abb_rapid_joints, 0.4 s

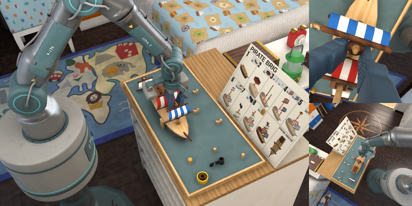R joints -2 34 114 12 34 -116, 515 50 171, -4 11 -99, -95 -32 0, 20. Torso joints 279. Base. Camera 425 -875 1152, 2 70 -72, 99 -13 -10
MoveAbsJ [-2.5,34.3,114.2,12.1,33.7,-116.3], vmax, fine, tool0;
g_MoveTo 19.8;
Set_torso [279.1];
Set_base [0.0,0.0,0.0];

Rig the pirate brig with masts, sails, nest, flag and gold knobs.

MoveAbsJ [-2.5,34.6,114.1,12.2,33.5,-116.4], vmax, fine, tool0;
g_MoveTo 34.0;
Set_base [-0.1,0.2,0.0];
